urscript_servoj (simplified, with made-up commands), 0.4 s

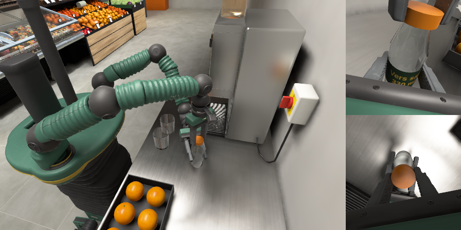R joints -3 54 45 55 -36 82 -101, 583 20 158, 0 -1 -100, -64 -77 1, 45. L joints 32 63 36 103 83 38 -159, 590 6 58, 40 -85 -34, -90 -43 0, 54. Torso joints 674. Base. Camera 640 -545 747, -21 75 -63, 97 25 -3
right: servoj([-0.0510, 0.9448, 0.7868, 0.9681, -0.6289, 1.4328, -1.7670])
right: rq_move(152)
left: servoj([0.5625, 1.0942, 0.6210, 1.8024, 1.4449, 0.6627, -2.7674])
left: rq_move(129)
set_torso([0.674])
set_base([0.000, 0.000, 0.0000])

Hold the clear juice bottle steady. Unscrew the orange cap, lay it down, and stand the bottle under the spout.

right: servoj([-0.0318, 0.9654, 0.8521, 0.9529, -0.6748, 1.4627, -2.2121])
right: rq_move(174)
left: servoj([0.5594, 1.0952, 0.6194, 1.7987, 1.4416, 0.6632, -2.7612])
left: rq_move(141)
set_base([0.000, 0.000, 0.0001])
